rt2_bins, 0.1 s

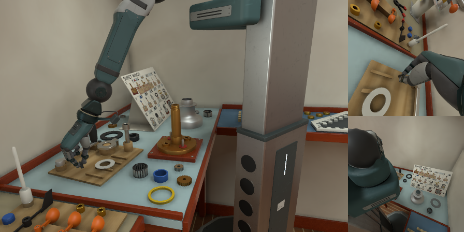R 173 613 57, 23 -11 -97, -15 98 -15, 0, tips 15 38 125, 16 57 126, 7 43 69. Base. Camera -552 747 408, 79 -54 -30, -58 -82 -4

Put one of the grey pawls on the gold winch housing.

0 121 125 130 127 128 132 255 128 128 128 128 128 128 128 128 128 128 128 128
